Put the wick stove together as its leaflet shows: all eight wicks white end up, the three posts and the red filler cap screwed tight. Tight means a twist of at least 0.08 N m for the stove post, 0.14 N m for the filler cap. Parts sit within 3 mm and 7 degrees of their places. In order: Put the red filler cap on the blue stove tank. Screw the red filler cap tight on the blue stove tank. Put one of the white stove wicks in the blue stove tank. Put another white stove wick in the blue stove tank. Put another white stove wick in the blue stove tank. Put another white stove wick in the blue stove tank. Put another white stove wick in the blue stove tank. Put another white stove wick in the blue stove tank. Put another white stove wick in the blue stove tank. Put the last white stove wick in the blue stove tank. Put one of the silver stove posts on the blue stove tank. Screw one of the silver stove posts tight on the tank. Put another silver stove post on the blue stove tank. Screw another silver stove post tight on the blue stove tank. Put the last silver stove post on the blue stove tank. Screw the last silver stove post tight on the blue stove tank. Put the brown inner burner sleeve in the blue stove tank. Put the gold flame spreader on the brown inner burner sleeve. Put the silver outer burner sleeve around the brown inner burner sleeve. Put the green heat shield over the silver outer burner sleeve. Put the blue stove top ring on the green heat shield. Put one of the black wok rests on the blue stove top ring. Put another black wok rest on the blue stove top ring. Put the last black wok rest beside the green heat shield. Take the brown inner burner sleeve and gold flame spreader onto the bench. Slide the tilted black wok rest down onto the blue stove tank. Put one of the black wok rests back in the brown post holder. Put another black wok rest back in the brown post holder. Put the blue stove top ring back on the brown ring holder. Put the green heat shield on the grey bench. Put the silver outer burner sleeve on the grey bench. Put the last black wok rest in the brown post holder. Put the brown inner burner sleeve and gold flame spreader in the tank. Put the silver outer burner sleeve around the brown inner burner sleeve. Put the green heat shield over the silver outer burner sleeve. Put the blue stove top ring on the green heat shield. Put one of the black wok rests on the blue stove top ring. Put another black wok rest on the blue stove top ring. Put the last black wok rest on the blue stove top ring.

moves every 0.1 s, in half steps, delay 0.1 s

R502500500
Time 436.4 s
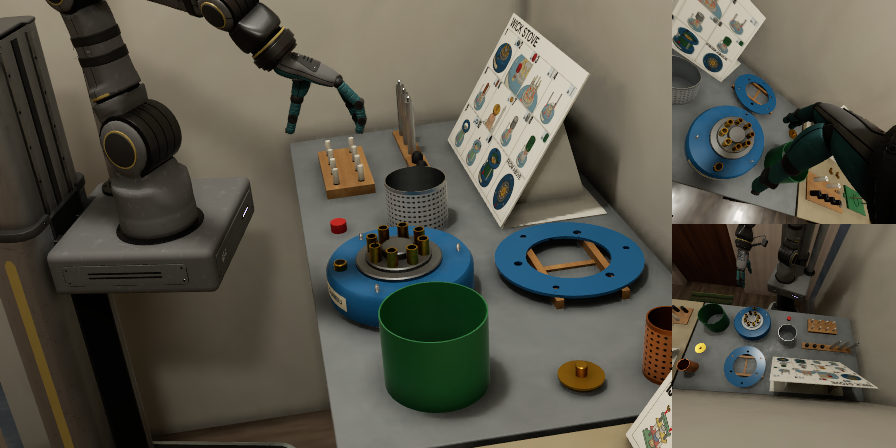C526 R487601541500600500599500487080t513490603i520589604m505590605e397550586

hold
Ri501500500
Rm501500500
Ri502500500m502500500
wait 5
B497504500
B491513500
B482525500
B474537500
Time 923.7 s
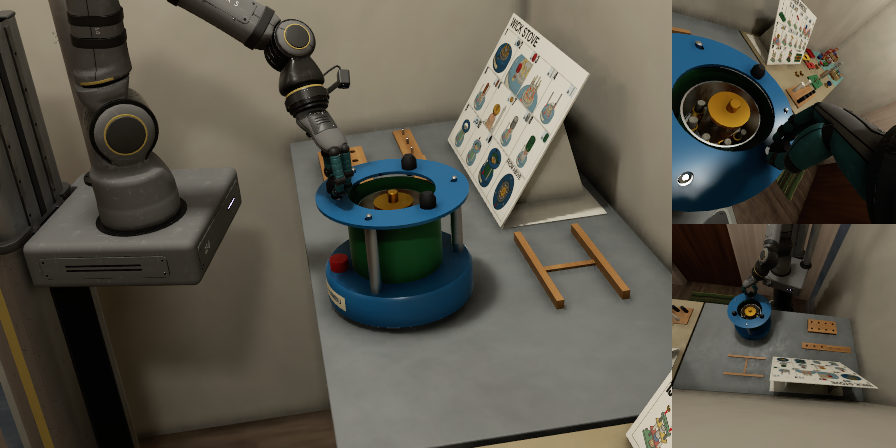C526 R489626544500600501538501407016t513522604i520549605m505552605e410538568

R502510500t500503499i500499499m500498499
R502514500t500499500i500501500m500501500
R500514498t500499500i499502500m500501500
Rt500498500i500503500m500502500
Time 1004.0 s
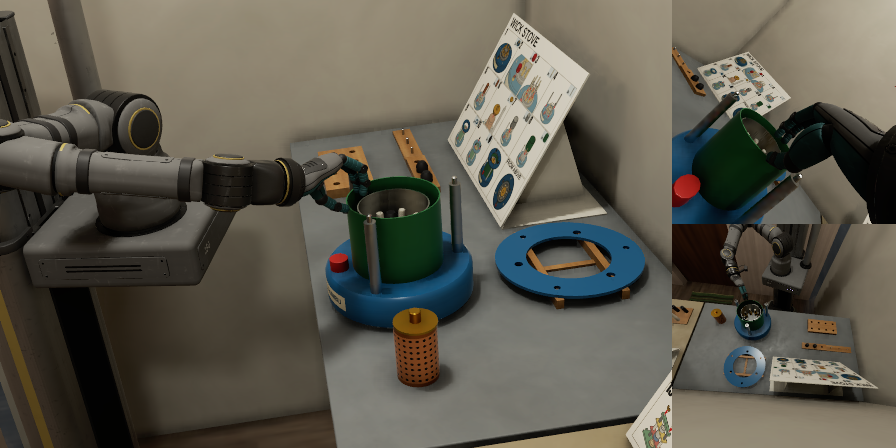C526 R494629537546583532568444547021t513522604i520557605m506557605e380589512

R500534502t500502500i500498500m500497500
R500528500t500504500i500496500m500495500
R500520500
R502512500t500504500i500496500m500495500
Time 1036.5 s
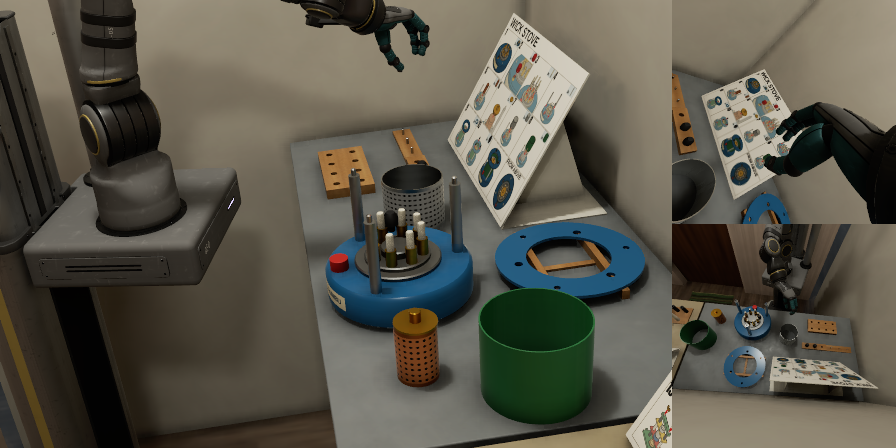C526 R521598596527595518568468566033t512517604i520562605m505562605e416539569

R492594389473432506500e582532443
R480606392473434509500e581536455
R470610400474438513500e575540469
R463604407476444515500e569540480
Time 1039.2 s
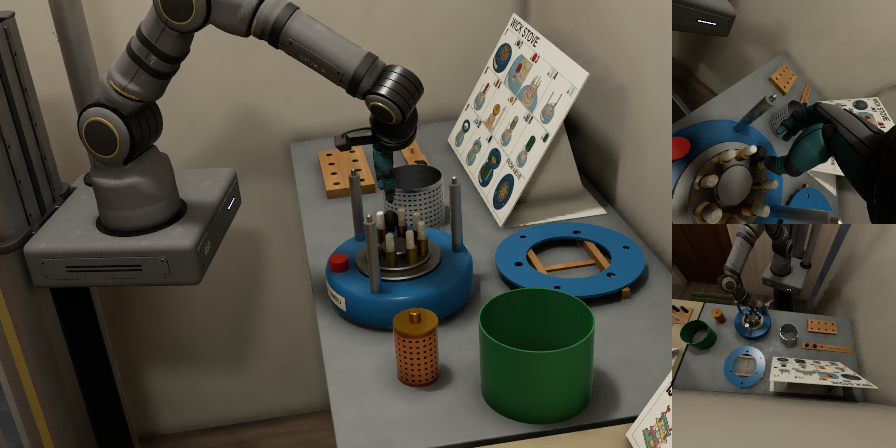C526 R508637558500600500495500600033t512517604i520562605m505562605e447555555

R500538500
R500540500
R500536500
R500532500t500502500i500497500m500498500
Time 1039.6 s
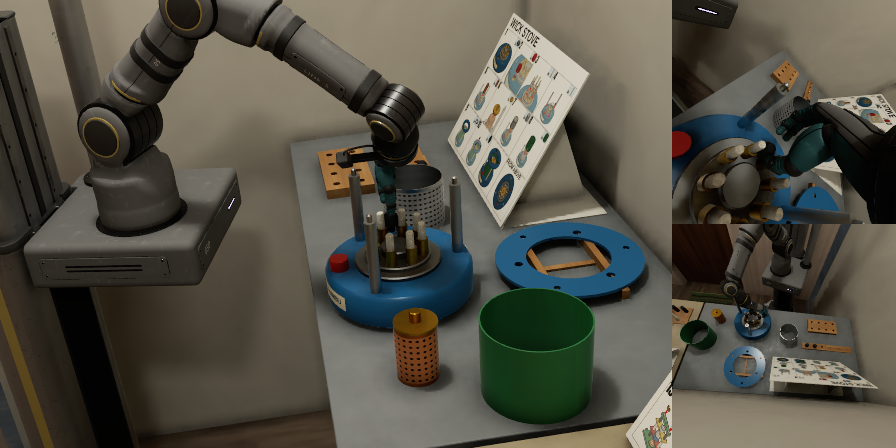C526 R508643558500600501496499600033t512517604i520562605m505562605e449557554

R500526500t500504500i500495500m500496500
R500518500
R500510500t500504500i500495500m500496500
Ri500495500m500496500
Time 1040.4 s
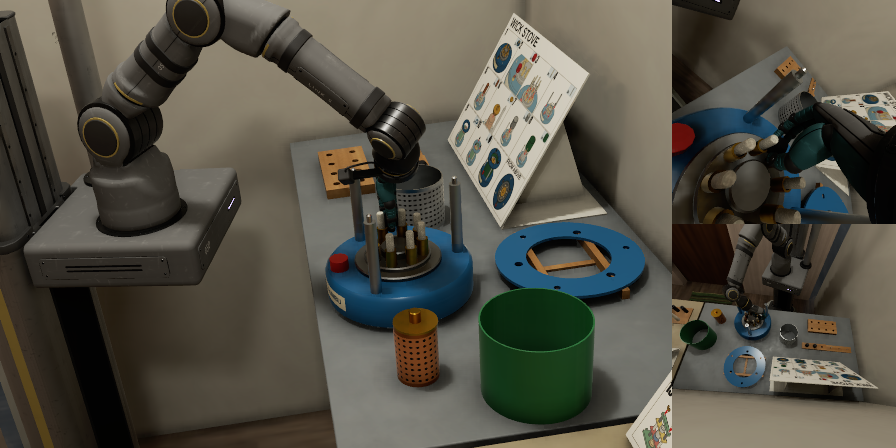C526 R508649558500600501496499600020t512522604i520554606m505555605e451559553

Rt501502500i500497499m501500500
Rt501508499i500494499m500498499
Rt501509499
Rt501509498i499494498m500496498
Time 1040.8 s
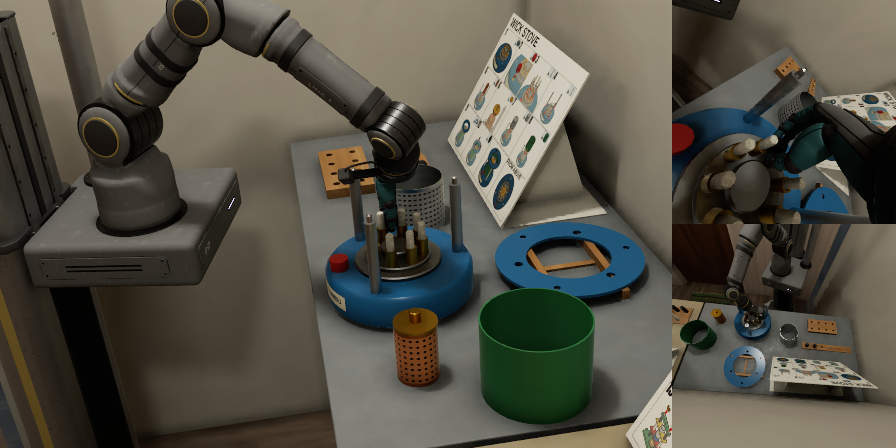C526 R508649558500600501496499600019t513521604i520553605m506554605e451559553

hold
Rt501510498i499493498m500495498
hold
hold
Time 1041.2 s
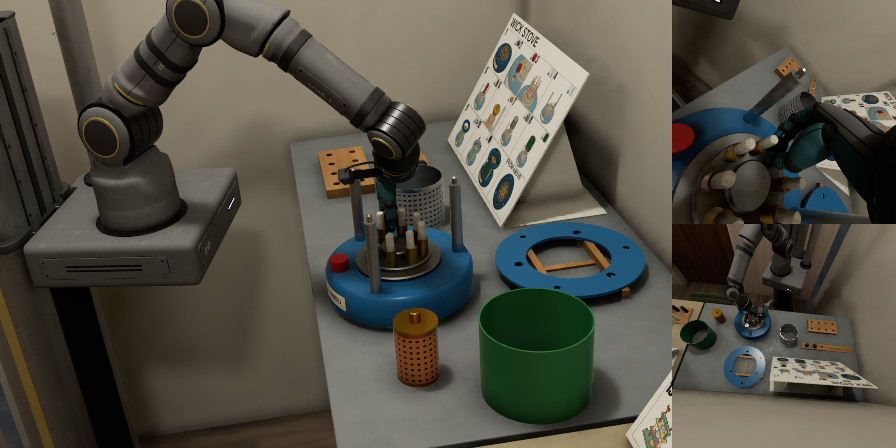C526 R508649558500600501496499600017t513522604i520552605m506553605e451559553

R500494498t501511497i498493498
R500490500
R500482500i498492498
R500478502
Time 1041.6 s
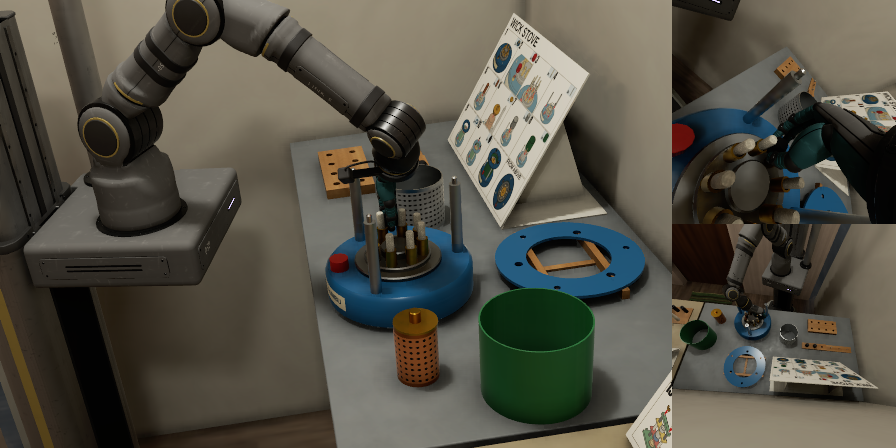C526 R508648558500600501496499600017t513523604i520552606m506553605e450559553

R500472502t501512497
R500466502
R500462502t501514496i499491497m499494498
R500458500
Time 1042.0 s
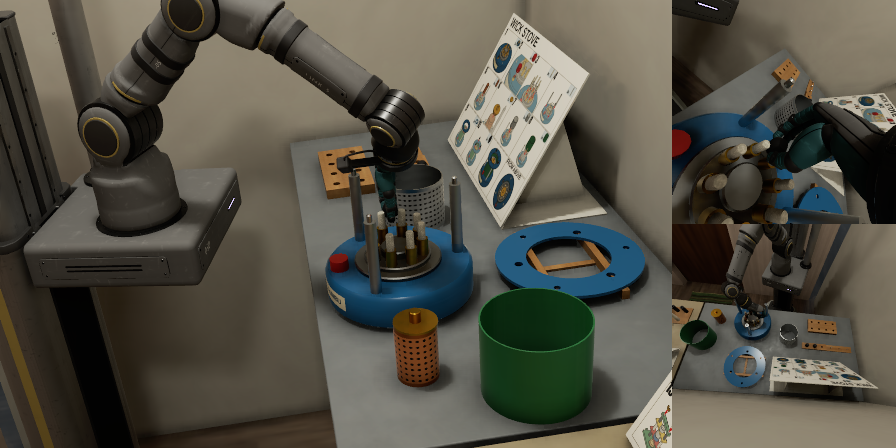C526 R508644559500600500496500600017t512522604i520552606m506553605e449557554

R500460500t502514496
R498462500m500495498
R498470502
R498476502
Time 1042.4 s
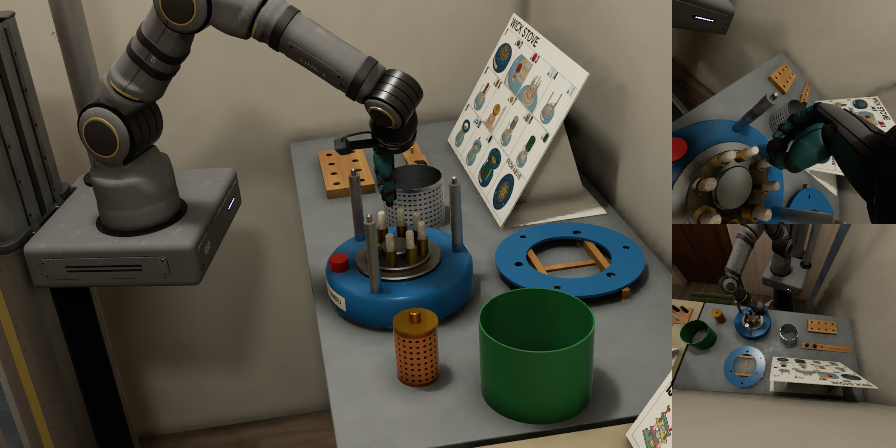C526 R508637559500600500496500600017t512523604i521552606m505553605e446554555

R500484500
R502490500
hold
hold
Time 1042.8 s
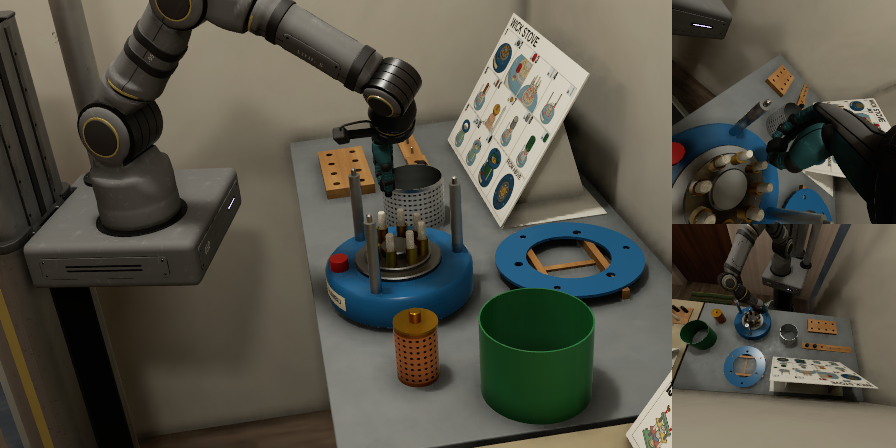C526 R508633559500600500496500600017t512523604i521552606m505553605e445553556

hold
R500498498
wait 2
R502500512500506500500
R504504528500510500500
R508506547500518500500
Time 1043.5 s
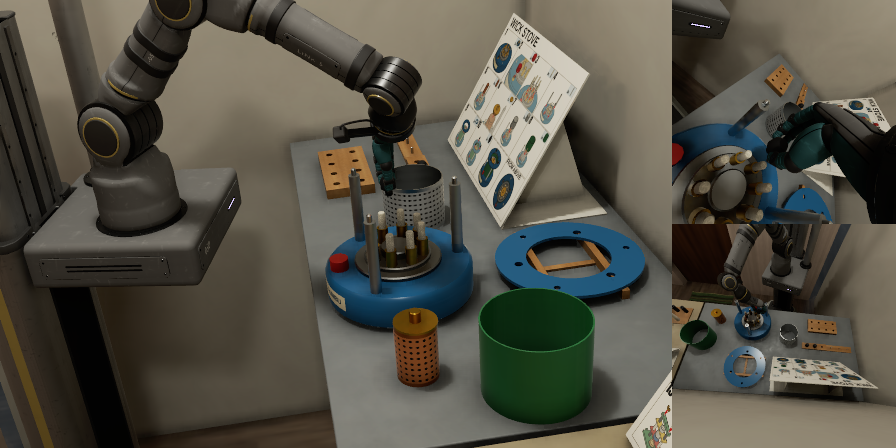C526 R508633560500600501498499600017t512523604i521552606m505553605e445553556

R510508559500524500500
R513510573500530500500
R513512587500536500500
R517514603500542500500
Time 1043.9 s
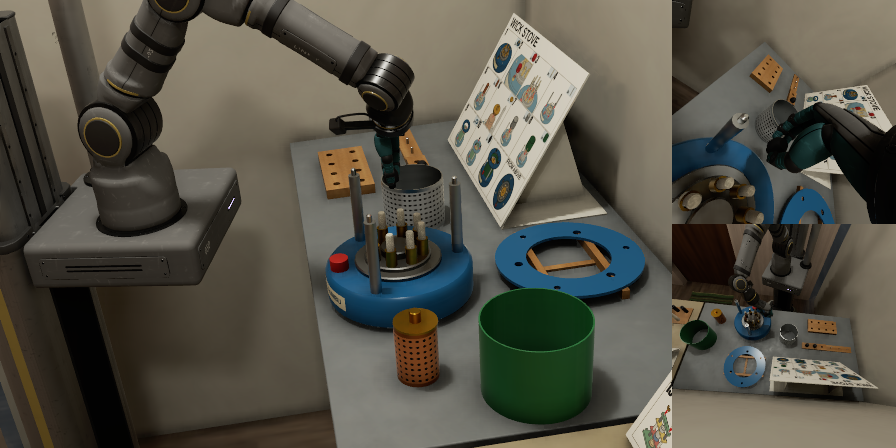C526 R510635571500600500513500599017t512523604i521552606m505553605e443551559

R519516616500548500500
R522520628500552500500
R524522640500556500500
R524522648500560500500
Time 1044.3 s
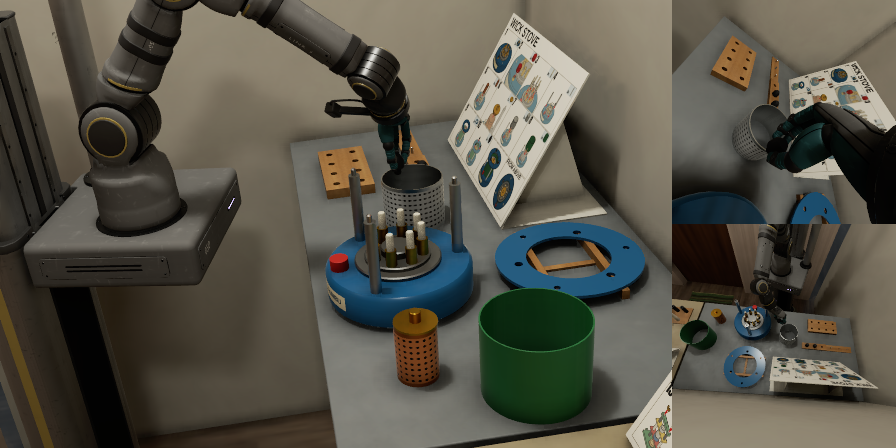C526 R513638592500600500541500591017t512523604i521552606m505553605e441548565

R524522652500562498500
R524526652500562498500
R526532650500562498500
R525538646502560500500
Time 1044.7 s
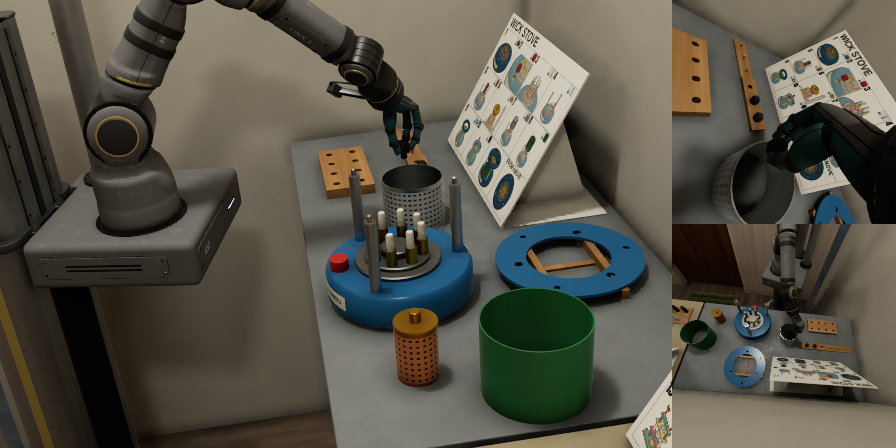C526 R518643618499600499571501570017t512523604i521552606m505553605e441549576

R524542642502558498500t503514496i498491497m500496499
R523542632500554498500
R522538622499550496500e451596673
R520532608499544496500
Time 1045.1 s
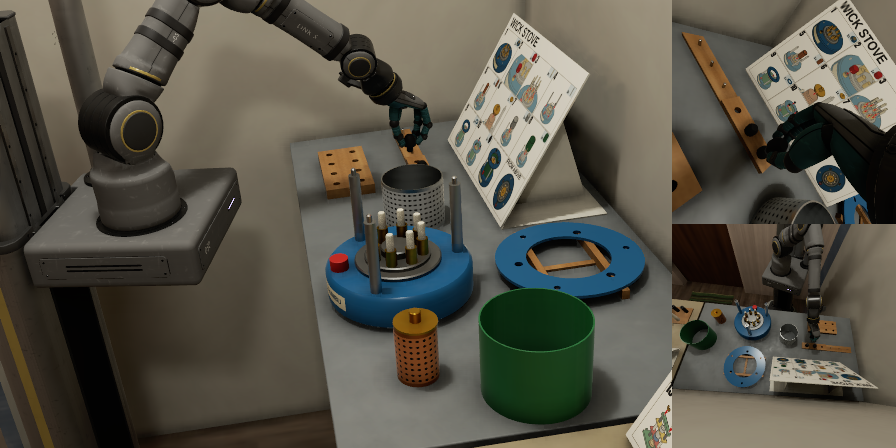C526 R522651643498600500591502541017t513523604i521552606m505553605e441557602

R517528596499538496500
R514526581499532496500
R511526565499526496500
R506526542500516498500
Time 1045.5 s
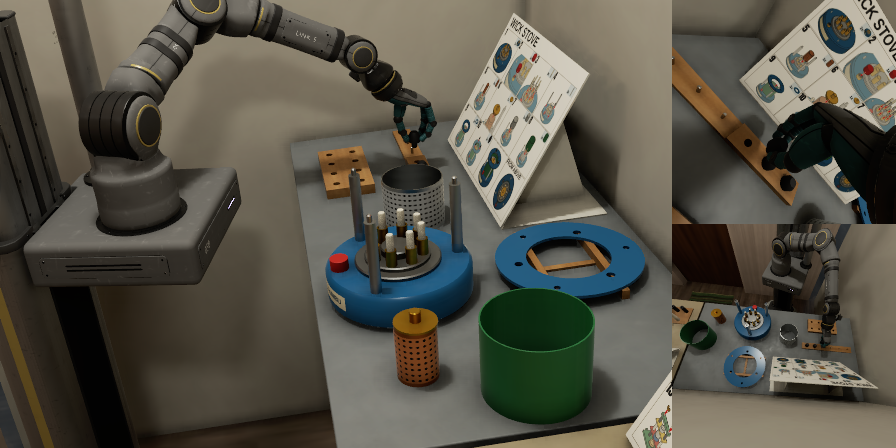C526 R525656659499600500598501519017t513523604i521552606m505553605e433576623

R502524522500508498500
R501518506500504500500
R500510502
hold
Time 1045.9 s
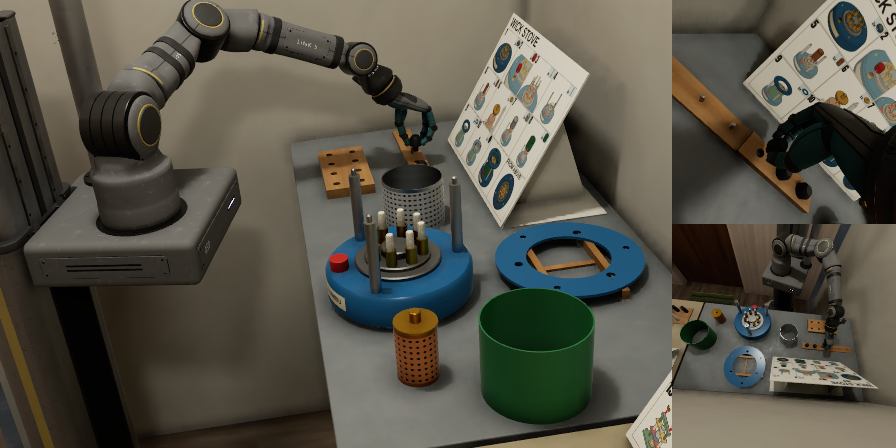C526 R525661664500600500599500514017t513523604i521552606m505553605e433585628

hold
R502500498
hold
Ri498490496
R500498498
hold
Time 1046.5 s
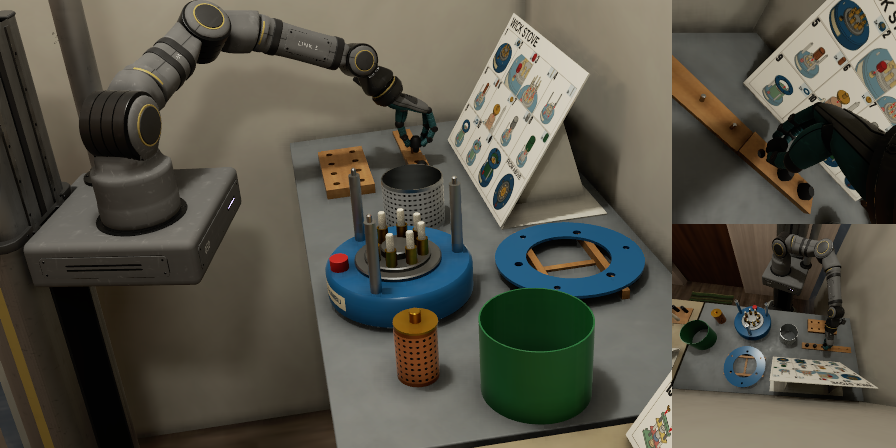C526 R525661664500600500599500513017t513523604i521552605m505553605e433586628

hold
R502500498
R502504498
R501508496
R501514496
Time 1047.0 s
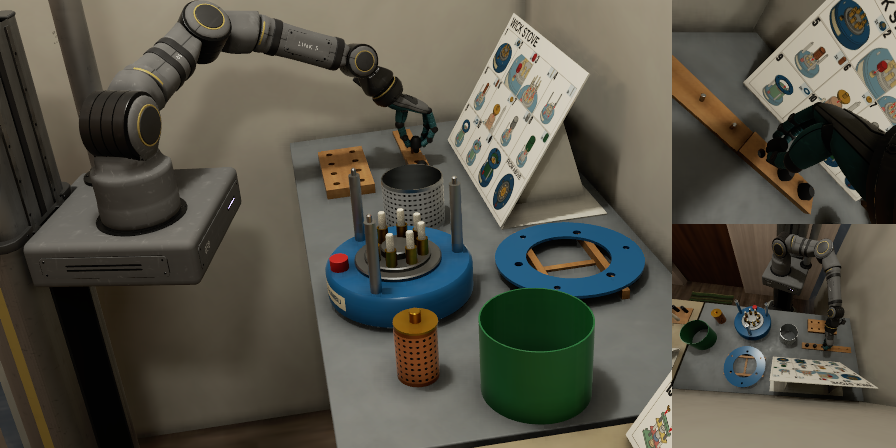C526 R525662664500600500599500513017t513523604i521552605m505553605e433586628

R501518496
R500520498
R500520500
R500518500
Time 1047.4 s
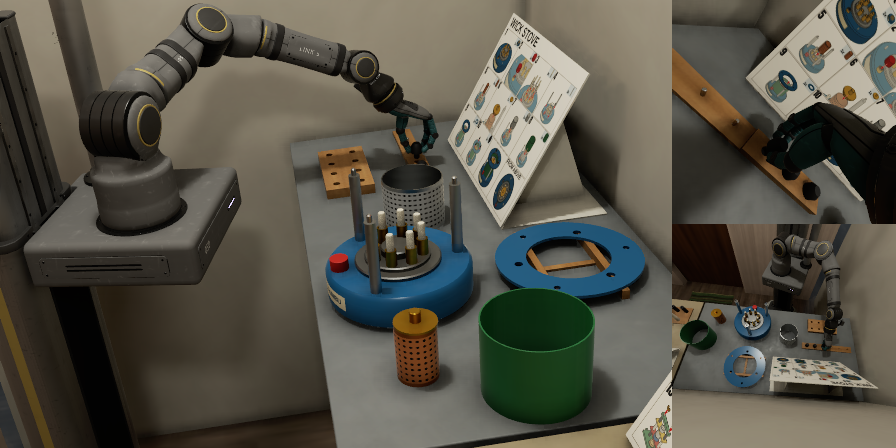C526 R525665664500600500599500513017t513523604i521552605m505553605e434587628

R502516498
R500512498
R500506498
hold
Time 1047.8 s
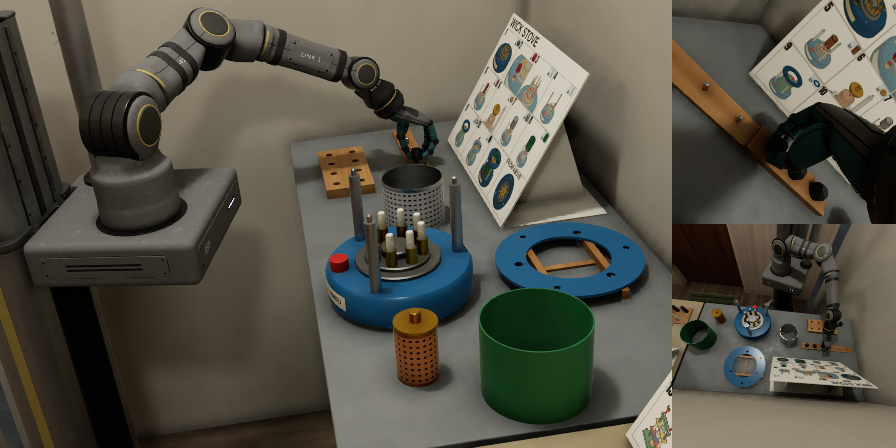C526 R525668664500600500599500513017t513523604i521552605m505553605e434589628

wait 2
R500504498t502507498i499495498m500498499
R500510498t500501500i500499500m500499500
Rt500499500i500501500m500501500
Rt500499500i500502500m500502500
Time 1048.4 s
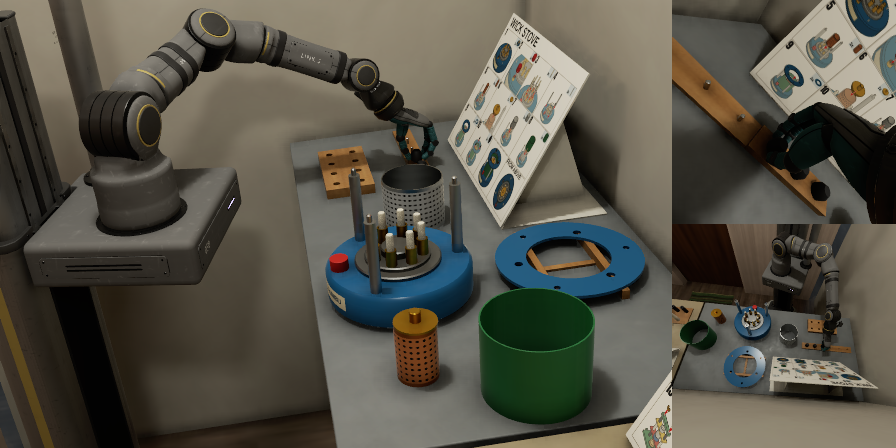C526 R525669664500600500599500513018t513522604i521552605m505553605e434590628

Rt500498500i500502500m500503500
Rt500498500i500503500m500503500
Rt500495500i500507500m500506500
Rt500497500i499506500
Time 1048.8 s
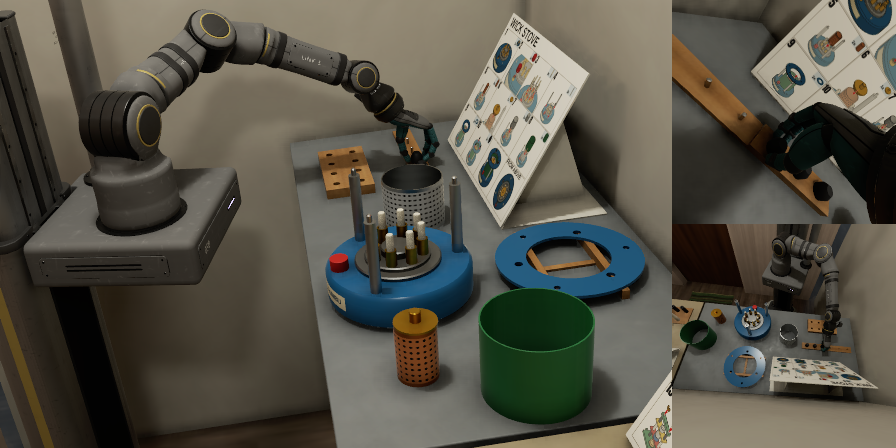C526 R525669664500600500599500513023t513520604i521555606m505556605e435590628

Rt500499500
hold
Ri500501500
R502496498
R502482498
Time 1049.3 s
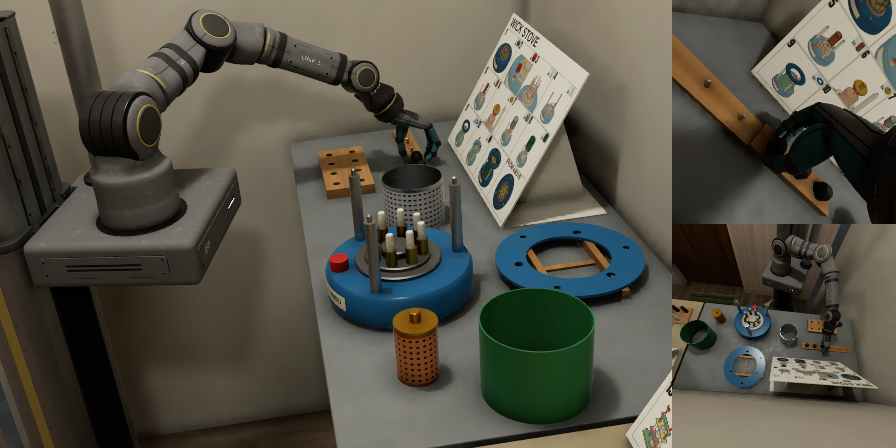C526 R525669664500600500599500513030t513518604i520561606m505561605e435590628

R501464496t500498500i500502500m500503500
R499448486t500492500i500508500m500508500
R498442468t500487500i500513500m500513500
R496448442500498500500t500483500i500517500m500516500
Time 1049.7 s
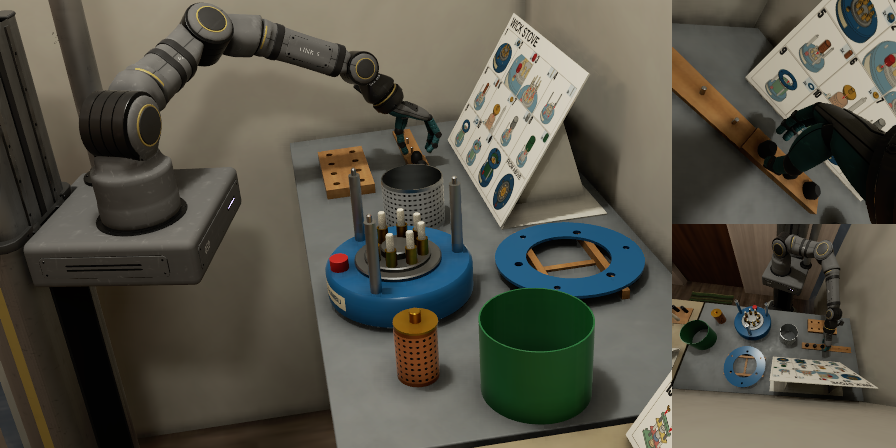C526 R525663663500600500599500514039t513514605i520565606m505566605e434587628

R495456415t500484500i500515500m500515500
R492460391500496500500
R491456375t500495500
R489452364500496500500
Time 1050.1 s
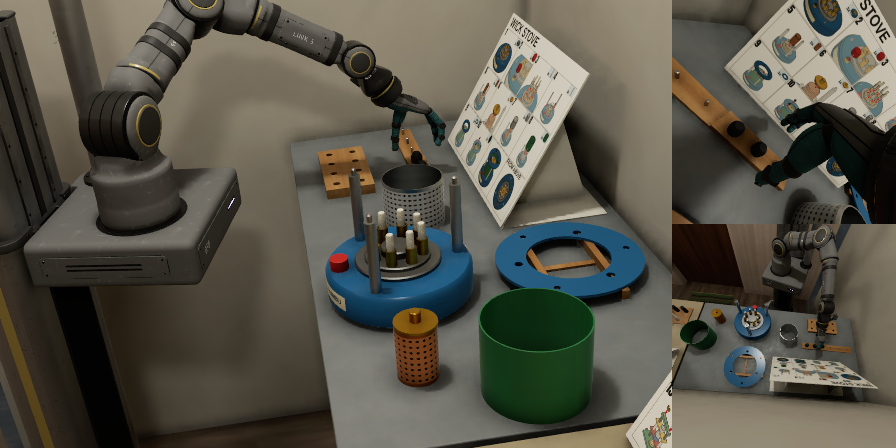C526 R524655648500600500599500515073t512496605i520583606m505582606e433573622

R489450353498496500500
R488450347498496502500
R487448345498496502500e500426388
R488448347500496502500e493436385
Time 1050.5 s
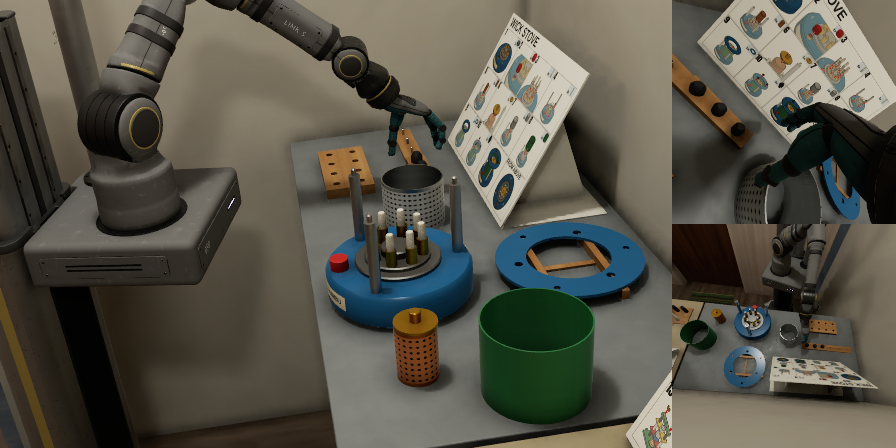C526 R522647622500600500598500517074t512496605i520583606m505583605e434556606

R490448347500496500500e486448389
R489448345500496500500e481458396
R489448345500496500500e474468411
R489448345500494502500
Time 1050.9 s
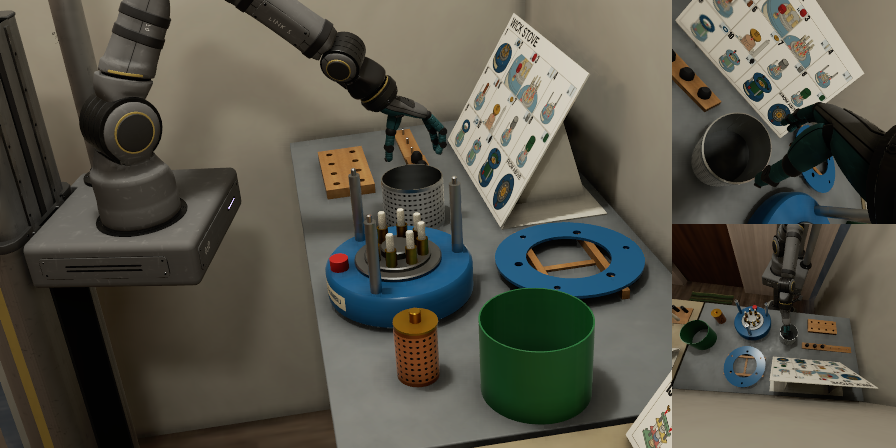C526 R520638596501600500598499520074t512496605i520583606m505583605e432546585

R490448347
R490450347498494502500
R490452347498496500500
R489458345500496500500
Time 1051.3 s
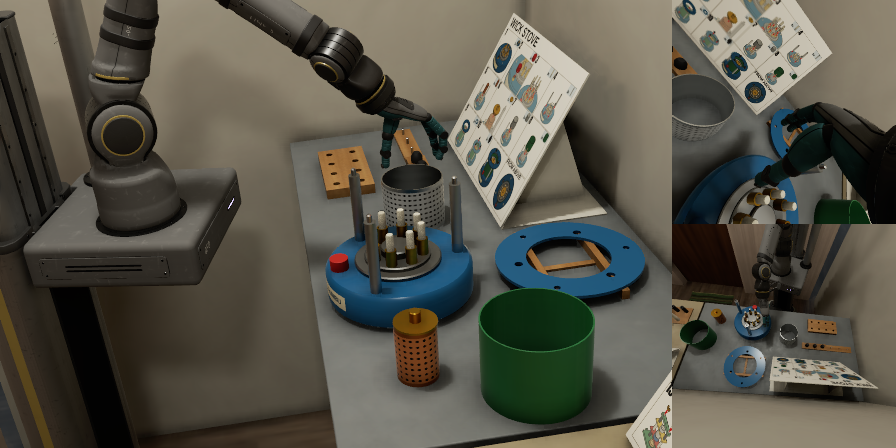C526 R518628569500600500597500523074t512496605i520583606m505583605e428542574

R489466343500496500500
R488480341500496500500
R489492343500496500500
R488510349500496500500
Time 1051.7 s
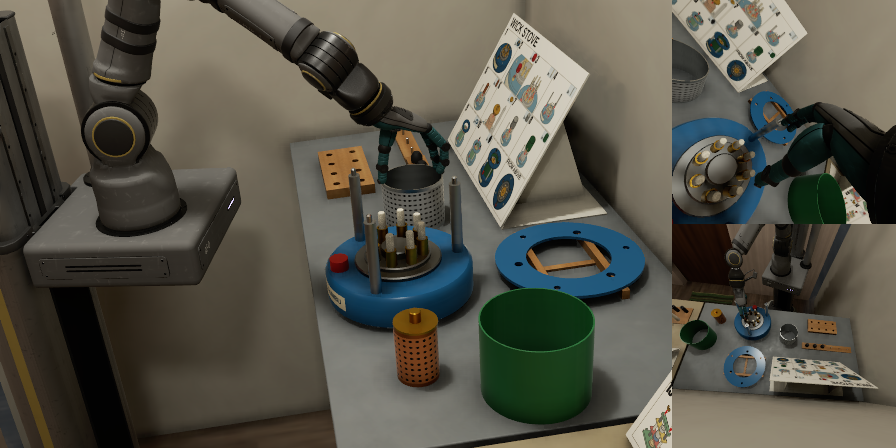C526 R516623541500600500597500526074t512496605i520583606m505583605e429543567

R490528359500496500500
R490548369500496500500e565546446
R491560375
R491562385498498500500
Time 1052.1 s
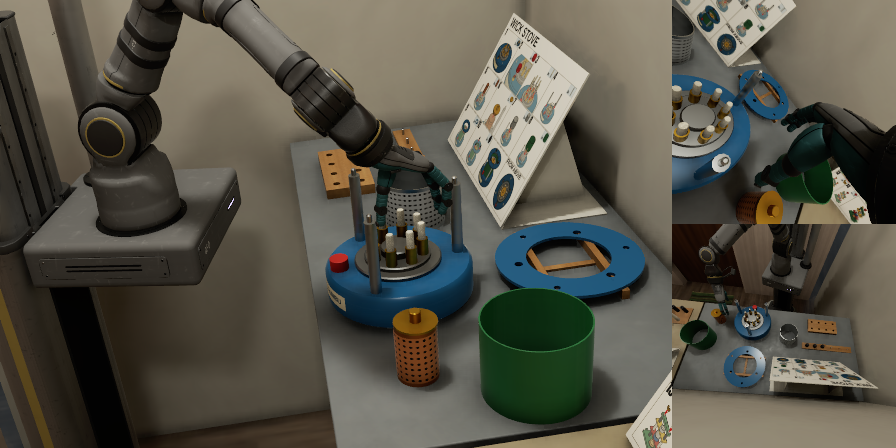C526 R514628516500600501596500528074t512496605i520583606m505583605e439549559

R493560395498498500500
R493552414
R494546432500498498500
R497538456
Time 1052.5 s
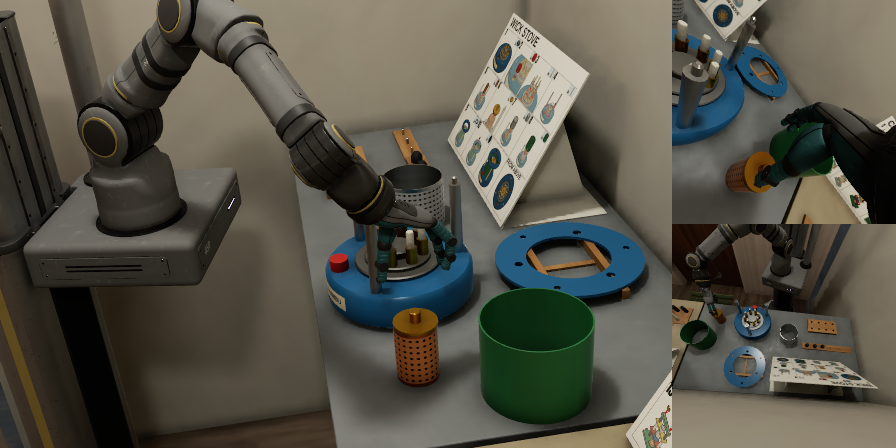C526 R513639499500600501595500530074t512496605i520583606m505583605e448559547

R499530474
R500520488
R499510494
R500504498
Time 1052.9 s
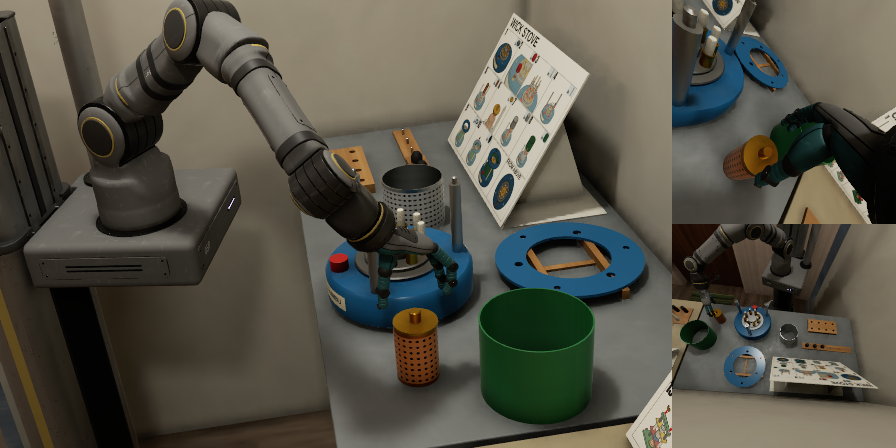C526 R513644494500600501595499530074t512496605i520583606m505583605e450564542

R500502500
hold
hold
hold
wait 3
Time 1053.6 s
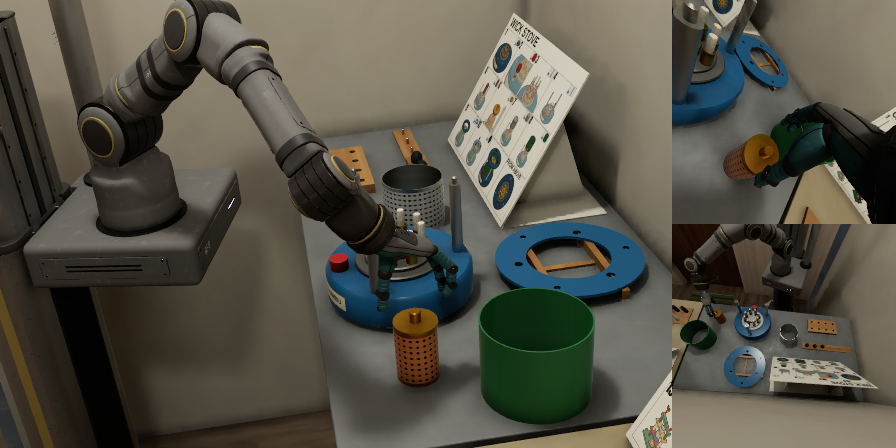C526 R513644494501600500595499530074t512496605i520583606m505583605e450564542

R500500502
hold
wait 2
R500510500t500501500i500499500m500499500
R500520500t500503501m500498500
